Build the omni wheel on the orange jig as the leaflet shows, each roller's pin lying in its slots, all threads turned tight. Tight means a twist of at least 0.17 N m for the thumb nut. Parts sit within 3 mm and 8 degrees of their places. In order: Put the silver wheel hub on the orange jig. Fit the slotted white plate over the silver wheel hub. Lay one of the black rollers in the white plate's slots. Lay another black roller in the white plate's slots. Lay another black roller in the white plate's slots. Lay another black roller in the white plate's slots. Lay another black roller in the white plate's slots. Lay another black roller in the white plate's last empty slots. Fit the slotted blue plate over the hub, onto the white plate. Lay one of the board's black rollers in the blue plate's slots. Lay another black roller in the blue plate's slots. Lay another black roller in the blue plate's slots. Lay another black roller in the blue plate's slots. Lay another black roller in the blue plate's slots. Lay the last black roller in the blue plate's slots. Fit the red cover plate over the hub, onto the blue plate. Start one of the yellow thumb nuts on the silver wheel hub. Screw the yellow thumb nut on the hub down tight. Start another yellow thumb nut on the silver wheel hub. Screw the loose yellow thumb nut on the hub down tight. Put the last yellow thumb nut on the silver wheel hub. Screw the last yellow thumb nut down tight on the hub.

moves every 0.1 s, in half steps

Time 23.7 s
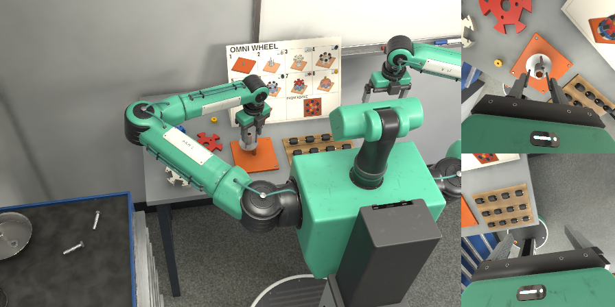C549 R623778542500600499598500518110e713736521 L521812537499600501579500561050e442745488

L544512464500490500500
L520506482
hold
hold
hold
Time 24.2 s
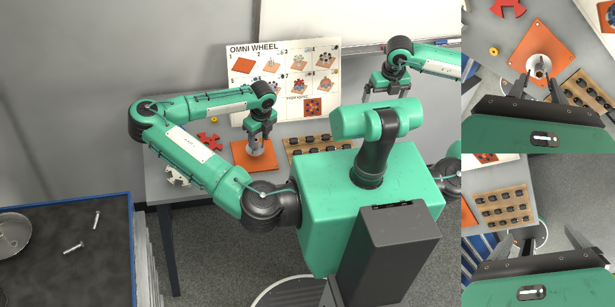C549 R623778542500600499598500518110e713736521 L525813534499600500577500564050e444746491

L499498502
L498498506500498500500
L497498507
L498502506
L499506502
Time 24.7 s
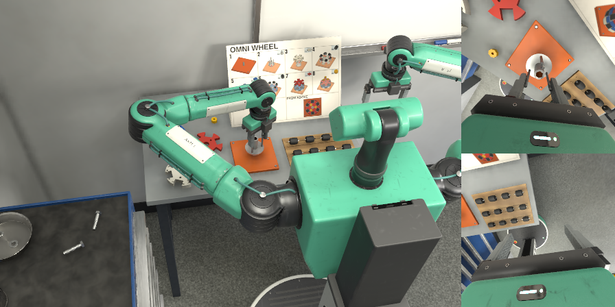C549 R623778542500600499598500518110e713736521 L525814535499600500576500565050e444746491

L498508499
L499510497
L499510497
L499510497
L501510498
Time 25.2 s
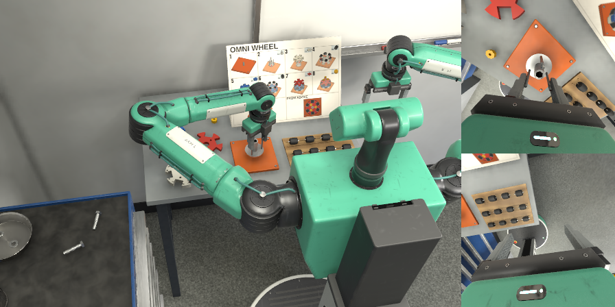C549 R623778542500600499598500518110e713736521 L525817535500600500576500565050e444748492

L501510498
L499510497
L499508497
L499508497
L498510499
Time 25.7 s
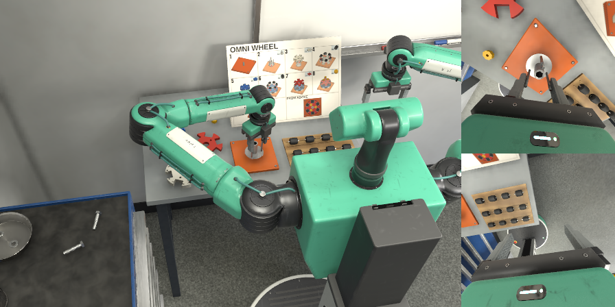C549 R623778542500600499598500518110e713736521 L525820535500600500576500565050e444749492

L498510499e503500503
L499510497
L499508497
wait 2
L499498497
hold
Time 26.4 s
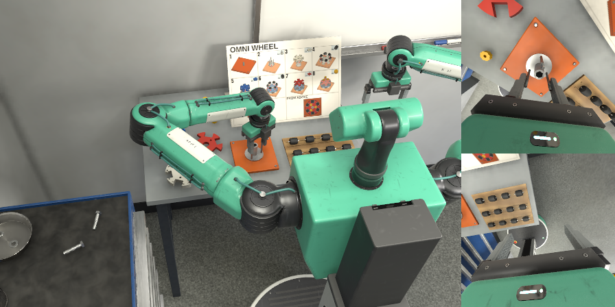C549 R623778542500600499598500518110e713736521 L525822535500600500576500565050e445750492

hold
hold
hold
L501498498500500500535
hold
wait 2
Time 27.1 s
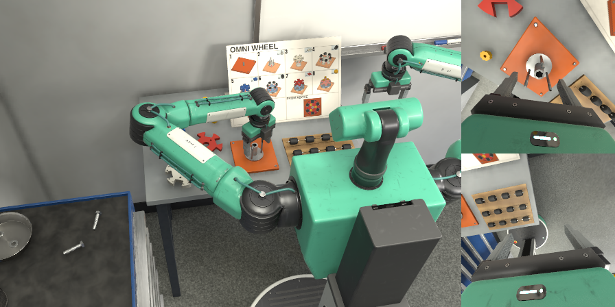C549 R623778542500600499598500518110e713736521 L525822535500600500576500565085e445750492

L498486499500502500500
L498462499500504500500
L497434497500508500500
L493412495500512500500
L470420488500514500500
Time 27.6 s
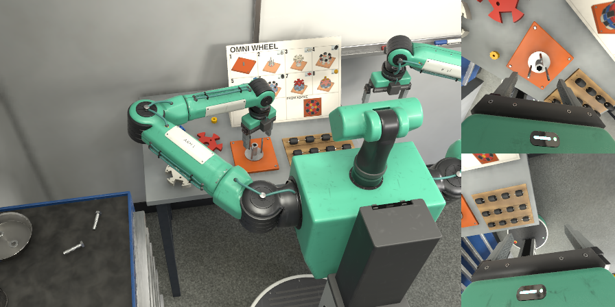C549 R623778542500600499598500518110e713736521 L524813535500600500579500561085e444745490

L437452480500514500500e461484442
L411488474500514500500e447502421
L402512470500514500500e446520414
L402524470500514500500e452528414
L407532470500514500500e458528415
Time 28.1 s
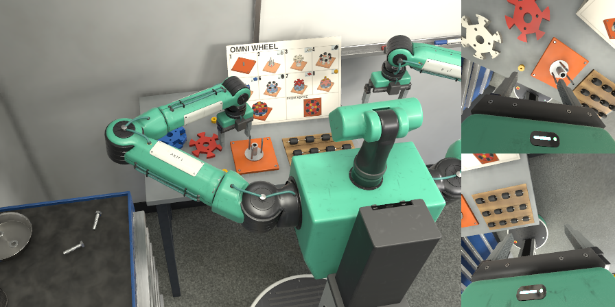C549 R623778542500600499598500518110e713736521 L503807529500600501587499549085e431746470

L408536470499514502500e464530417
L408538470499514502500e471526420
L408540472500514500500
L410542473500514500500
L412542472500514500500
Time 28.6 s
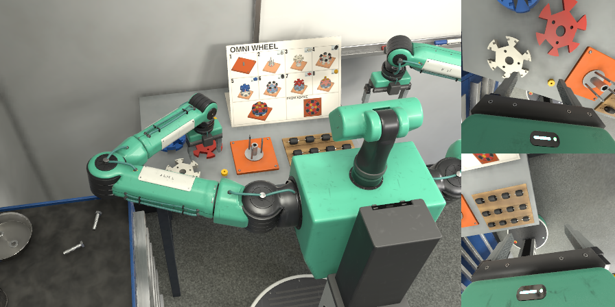C549 R623778542500600499598500518110e713736521 L481816522501600500592499538085e423753447

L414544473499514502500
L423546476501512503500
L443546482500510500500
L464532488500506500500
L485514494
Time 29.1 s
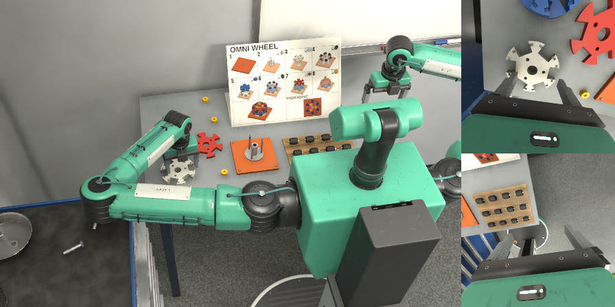C549 R623778542500600499598500518110e713736521 L461829516501600500596499527085e422758433

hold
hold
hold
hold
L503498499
